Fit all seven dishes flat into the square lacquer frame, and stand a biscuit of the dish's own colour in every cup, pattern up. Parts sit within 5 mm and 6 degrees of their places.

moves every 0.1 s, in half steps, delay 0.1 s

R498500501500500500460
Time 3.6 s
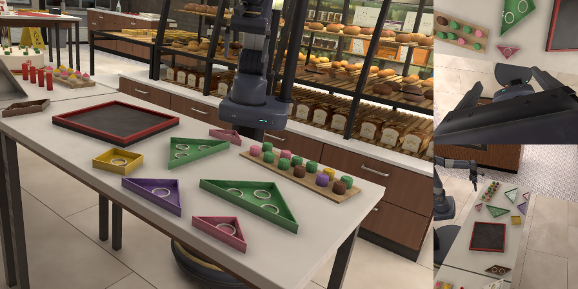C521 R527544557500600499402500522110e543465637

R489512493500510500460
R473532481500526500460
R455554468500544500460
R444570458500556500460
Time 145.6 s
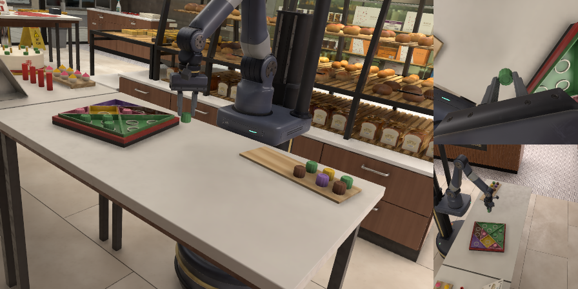C521 R482590539501600500403500475031e522472582

R396500537
R398502538
R398502538
R404506534
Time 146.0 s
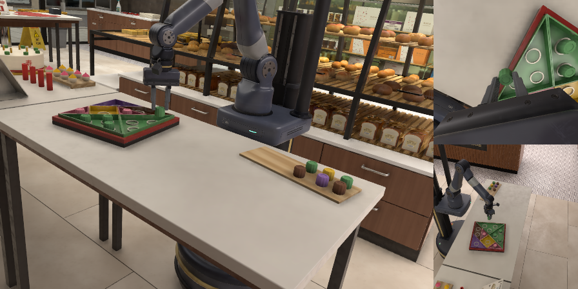C521 R459590547500600500403500475031e511475583

R412510531
R432516525
R455518517
R476514509
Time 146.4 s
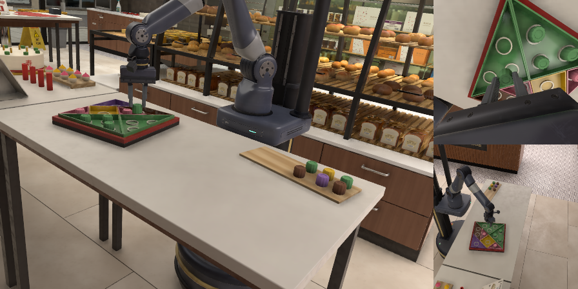C521 R441592554500600500403500475031e500481583

hold
hold
hold
hold
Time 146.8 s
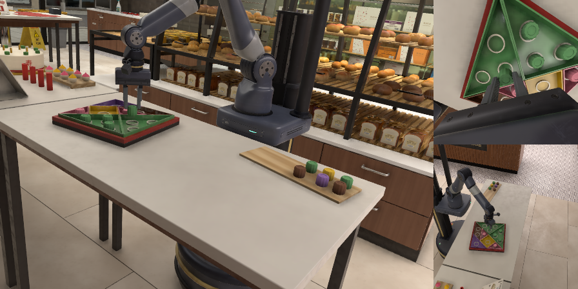C521 R438594555500600500403500475031e497483583

R502498501
R504498500
hold
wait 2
R499512502
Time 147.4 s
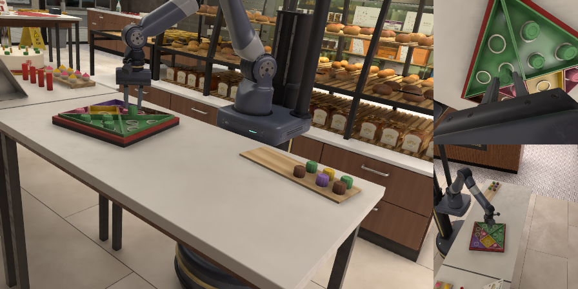C521 R438594555500600500403500475031e497482583

R499524502
R501532503
R502530501
R502524501
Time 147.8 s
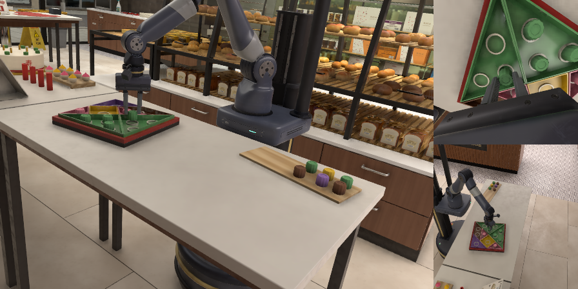C521 R438600555500600500403500475031e495484582

R500516500500500500512
R502508501
hold
hold
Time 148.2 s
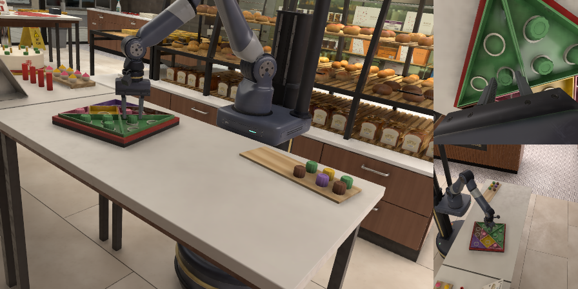C521 R438603555500600500403500475043e493486581

hold
hold
R508472497
R522448490500500500503
R554452476
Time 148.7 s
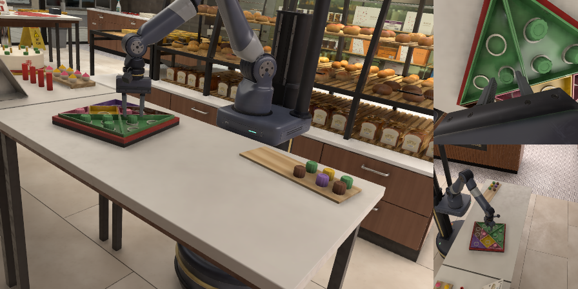C521 R439599554500600500403500475043e495485582

R583472460
R594486454
R597494453500502500500
R600498452
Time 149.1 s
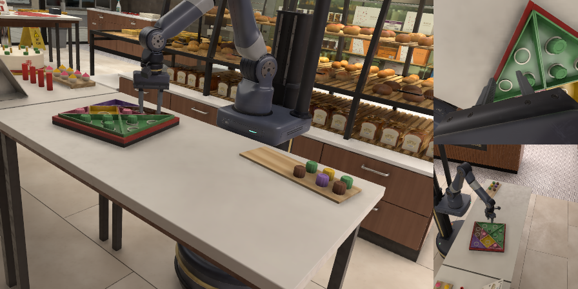C521 R457594546500600500403500475046e506478581

R599500454
R599500454
R597498453498502499500
R597498453
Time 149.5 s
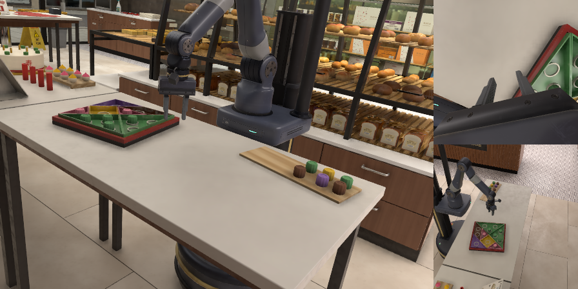C521 R478594535499600501403500476046e517475578

R597498453
R597500453
R597500453
R598498451501502498500
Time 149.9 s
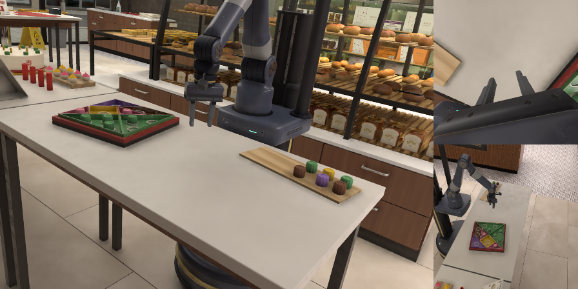C521 R500594524499600500403499477046e527473575

R595498452
R595500452
R598500451498500499500
R598500451
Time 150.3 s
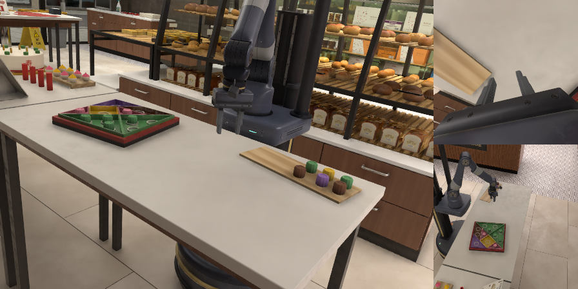C521 R521594513500600501403500477046e535473570

R595500452498502499500
R595498452
R595498452
R596500451
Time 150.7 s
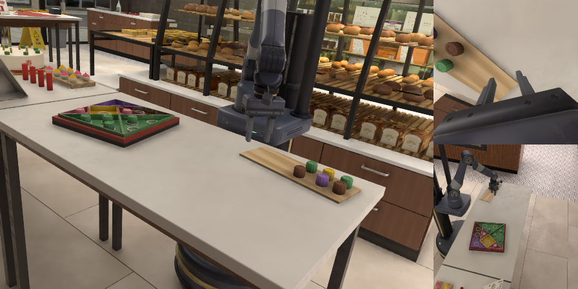C521 R540594504499600500402499478046e543476564

R595502452
R592504455500502500500
R580508461
R562518468
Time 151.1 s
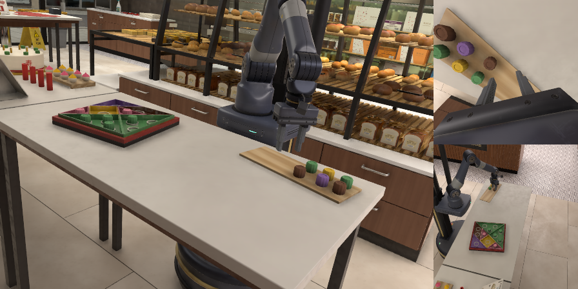C521 R563594492499600500402499479046e552480556

R542522479499500497500
R519514491
hold
hold
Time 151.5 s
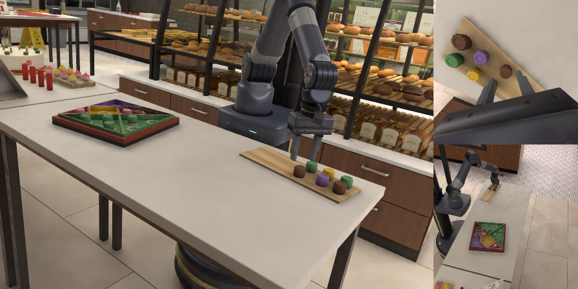C521 R571598488500600500402500479046e557485551

hold
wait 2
R497498503
hold
hold
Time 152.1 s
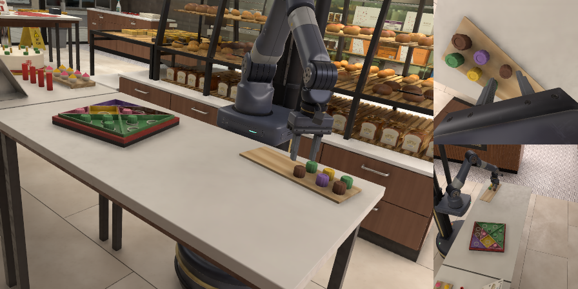C521 R570598488500600500402500479046e557485551

hold
R499510502
R499522502
R500528500
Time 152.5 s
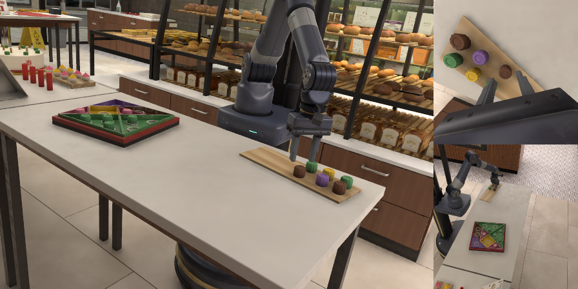C521 R570599488500600500402500479046e557485551

R499526502
R499520502
R499512502
R499506502
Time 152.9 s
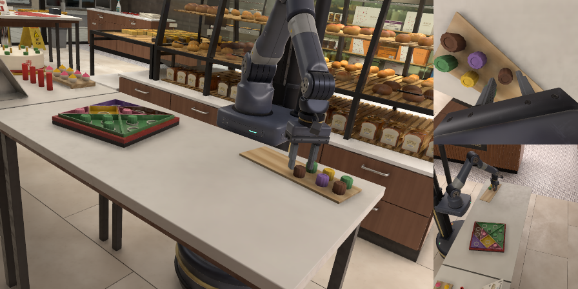C521 R570605488500600500402500479046e558487548

hold
hold
R499498502500500500481
hold
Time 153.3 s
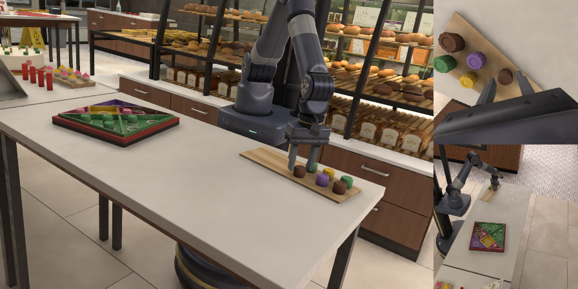C521 R570605488500600500402500479046e558488547

hold
hold
hold
hold
R499468502500500500495
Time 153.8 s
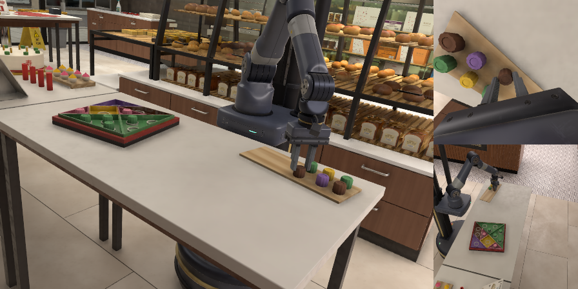C521 R570605488500600500402500479032e558488547

R494438504
R471430522
R444442543
R426462555
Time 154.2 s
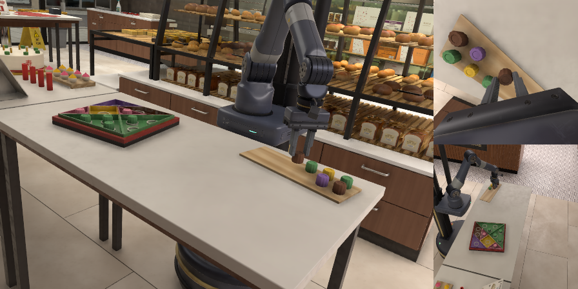C521 R566594491500600500402500479032e555482554

R416480561500500500500
R413494562
R413498564
R413498564
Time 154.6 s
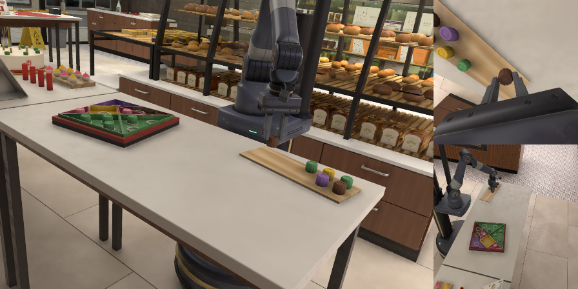C521 R548590504500600500402500479032e547475565

R413498564
R411500563
R413500564
R413498562
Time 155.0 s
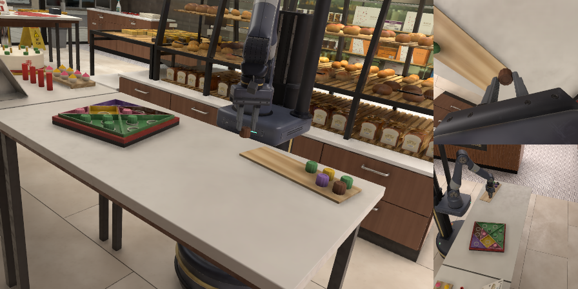C521 R529590518500600500402500479032e540471575

R413498562
R411500563
R411500563
R411498563500500500500
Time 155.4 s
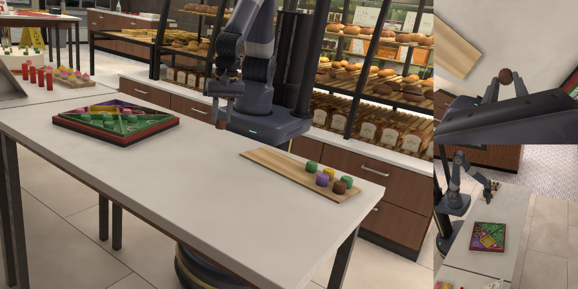C521 R510590532500600500402500479032e535469582

R413498562
R412500562
R412500562
R412500562
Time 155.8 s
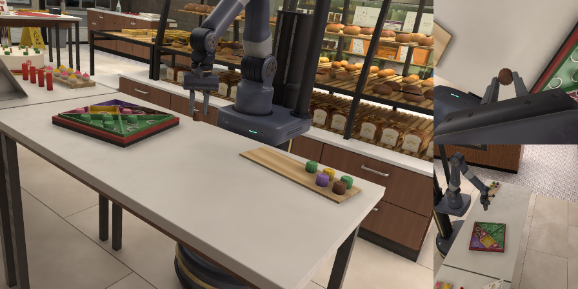C521 R491590546501600499402501479032e530469587

R412500562
R412500562
R409500563
R412500562
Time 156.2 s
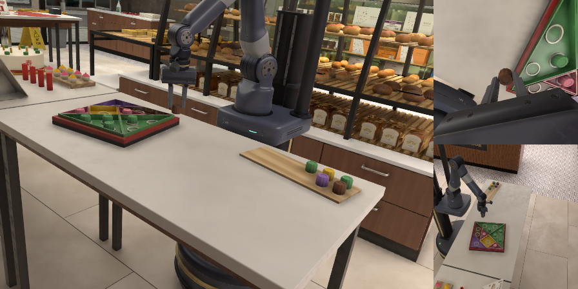C521 R473590560501600499402500479032e522470590

R409500563
R409500563
R411502563
R418504558
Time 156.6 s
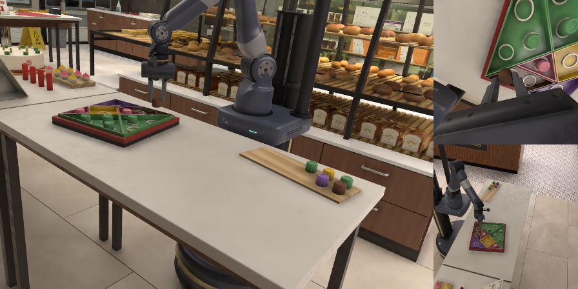C521 R453590574500600500402500479032e512473594

R425510552
R444516539
R462520527
R479514513
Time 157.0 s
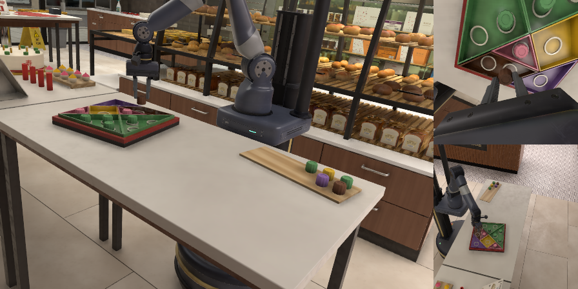C521 R439593584500600500402500479032e501477597

hold
hold
R502498501
hold
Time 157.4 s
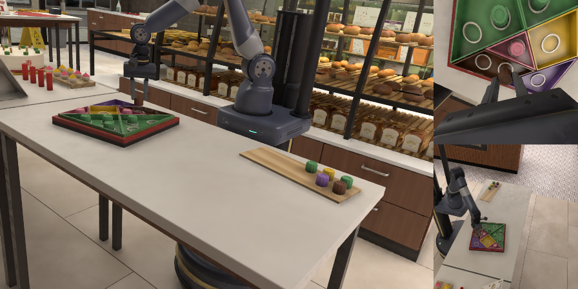C521 R438594585500600500402500479032e499479597

hold
hold
R503500499
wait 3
R502510501
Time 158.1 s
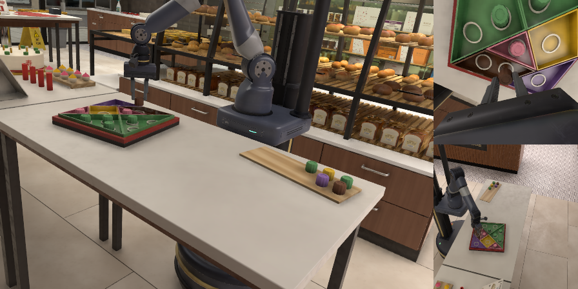C521 R438594585500600500402500479032e499479597

R500524500
R500532500
R502530501
R502524501
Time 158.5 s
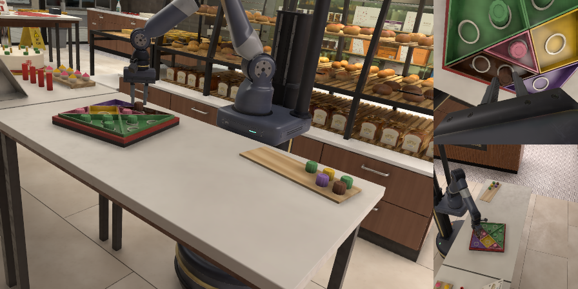C521 R438600585500600500402500479032e496480596

R502516501500500500511
R502508501
hold
hold
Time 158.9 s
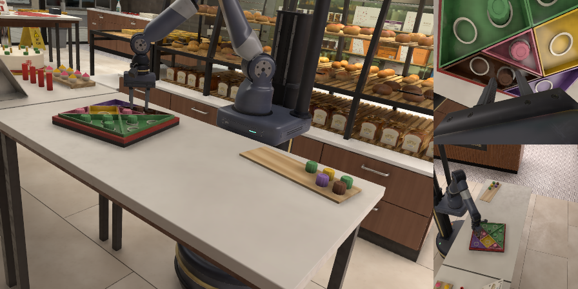C521 R438603585500600500402500479043e494482596

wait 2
R506472496
R520448489500500500503
R550452472
R576472457
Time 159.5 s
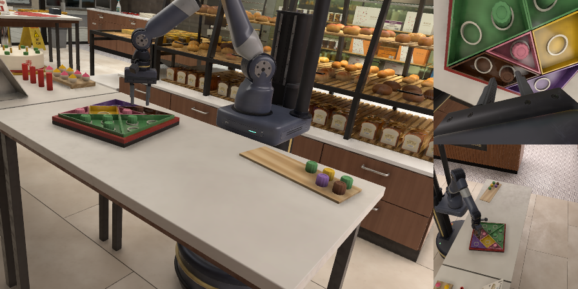C521 R440597584500600500402500479044e498479596

R590486450
R593494447
R591498446
R591500448
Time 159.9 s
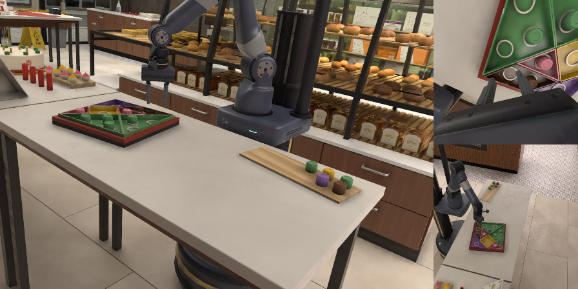C521 R458594573500600500402500479046e511473593

R592500449
R593500447498498499500
R594498445
R591498446
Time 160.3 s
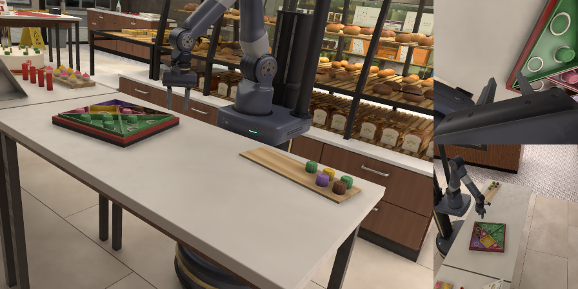C521 R478594561499600500402499479046e522470591

R589500447
R591500446
R593500447
R591500446
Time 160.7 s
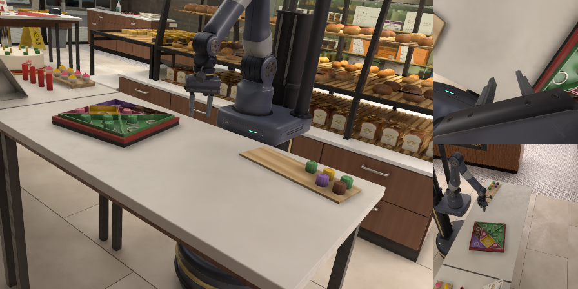C521 R497593549499600500402499478046e531468589

R591500446501498498500
R592500444
R590500445
R590498445498500499500
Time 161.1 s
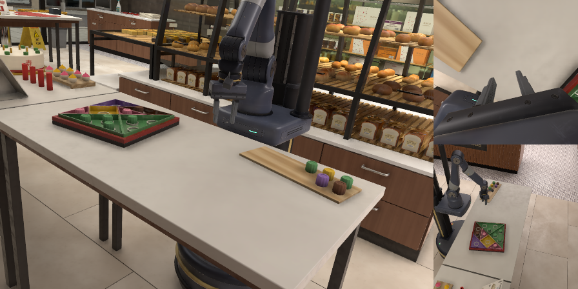C521 R518594537499600501403500478046e537468585

R592498444
R593500443
R592500444
R592500444
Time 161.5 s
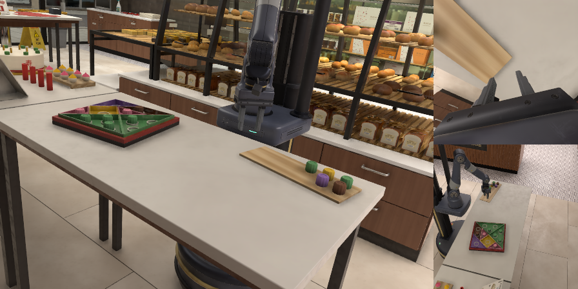C521 R538593525499600500403499478046e543470578

R590500445
R592500444
R590500444
R590502445
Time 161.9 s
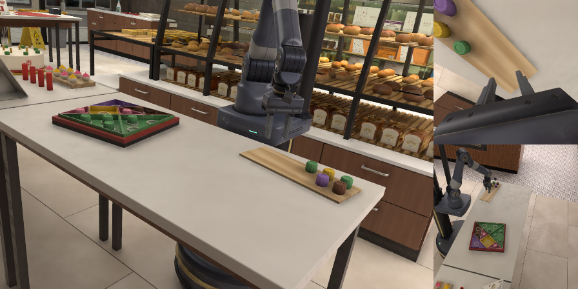C521 R558593513500600500403500478046e550473570

R586506448498498499500
R577510455
R558516467
R536520479
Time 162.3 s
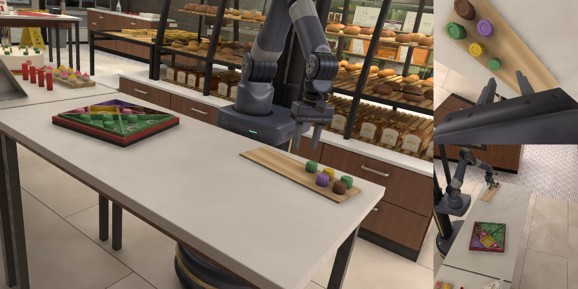C521 R576595501499600500403499477046e559478561

R518514488
hold
hold
hold
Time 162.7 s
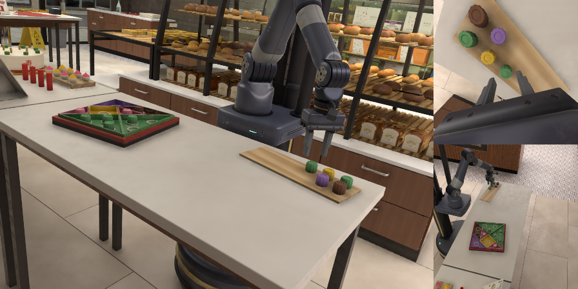C521 R582598498500600500403500477046e562481557

hold
hold
hold
R497498501
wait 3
R499512502
R499524502
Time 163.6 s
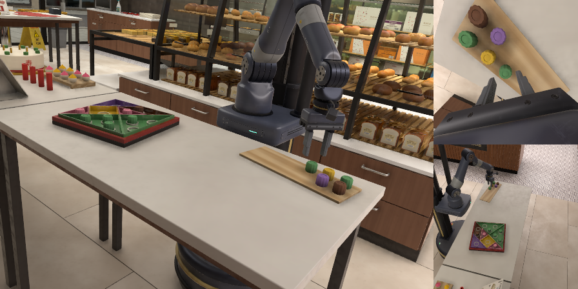C521 R581598498500600500403500477046e562481557

R499528502
R499526502
R499522502
R499514502
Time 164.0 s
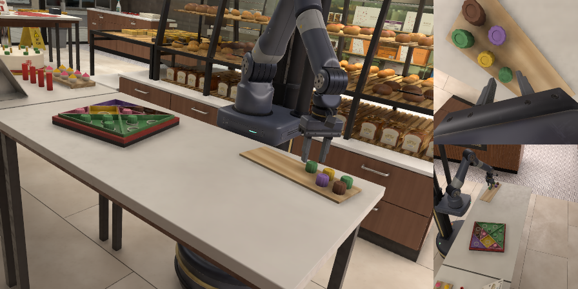C521 R581603498500600500403500477046e563484554

hold
hold
R499500502500500500481
hold
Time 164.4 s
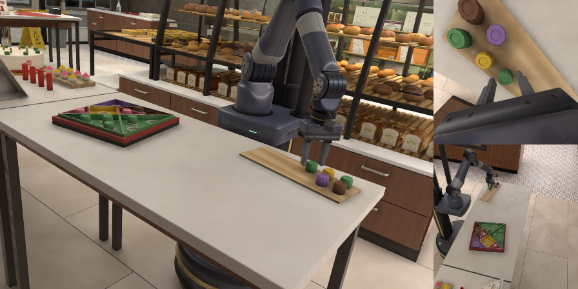C521 R581605498500600500403500477046e563484553

hold
hold
hold
hold
R497466501
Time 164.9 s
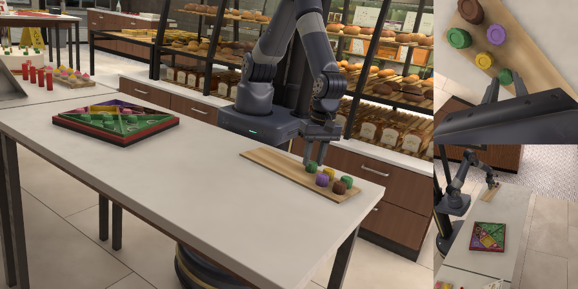C521 R581605498500600500403500477032e563485553

R492434503
R464428513
R432444520
R408464525
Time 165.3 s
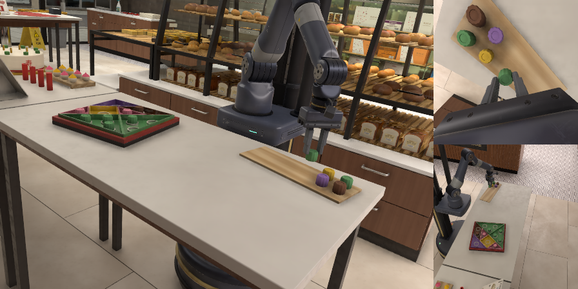C521 R580596499500600499403500477032e560479559

R398482529
R394494532
R394498532
R394500532
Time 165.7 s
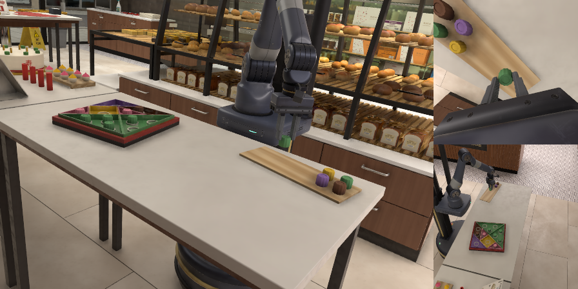C521 R557590505500600499403500477032e550474567

R394500532
R395500530
R392500531
R395500530502500501500
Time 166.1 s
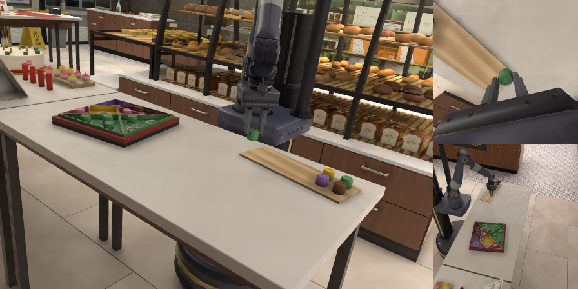C521 R534590512500600499403500477032e541472572

R395498530
R395500530
R392500531
R393500529
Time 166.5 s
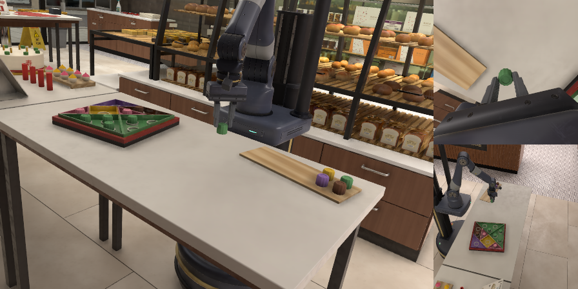C521 R511590519500600500403500477032e533472574

R393500529500500500500
R393500529
R395500530
R395500530
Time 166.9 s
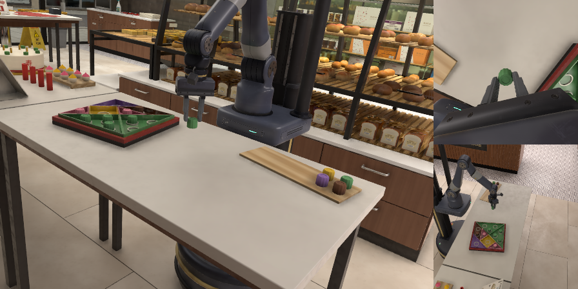C521 R488590526501600500403501477032e523474575

R393500529
R393500529
R393502529499500502500
R400506528
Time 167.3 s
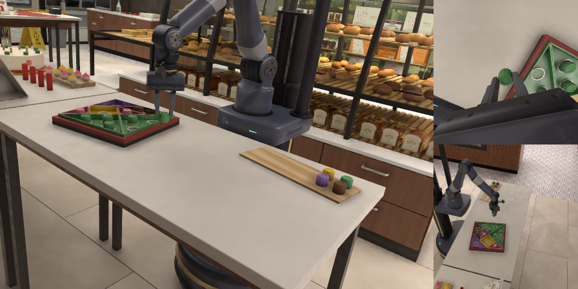C521 R464590532501600500403501477032e512477576

R410510526
R432516520
R455520513
R478514506
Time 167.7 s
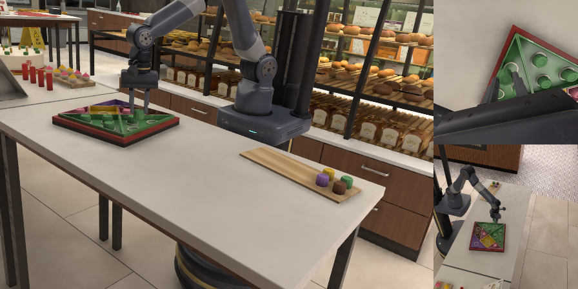C521 R445592538500600500403500477032e501483576

hold
R501498503
hold
hold
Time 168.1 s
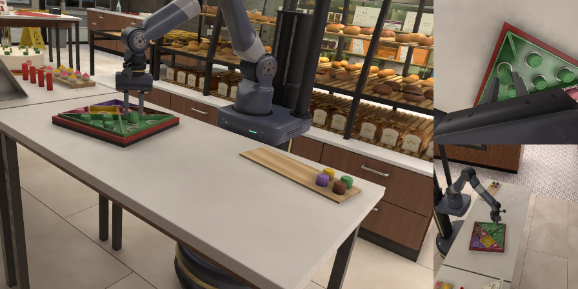C521 R442594539500600500403500477032e499484576

hold
R503500499
R504500500
hold
hold
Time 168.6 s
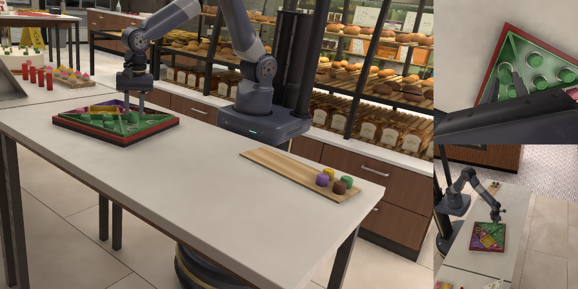C521 R443594539500600500403500477032e499484576

hold
R502510501
R503522499
R503530499
R502530501
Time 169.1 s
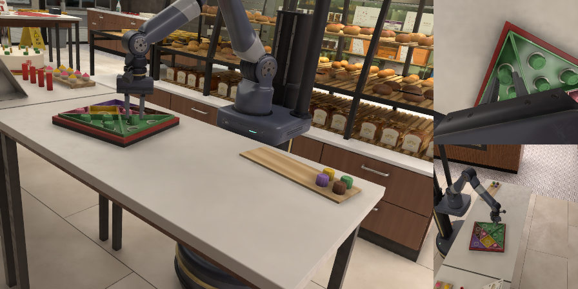C521 R443598538500600500403500477032e498485575

R501524503
R501516503500500500511
R501508503
hold
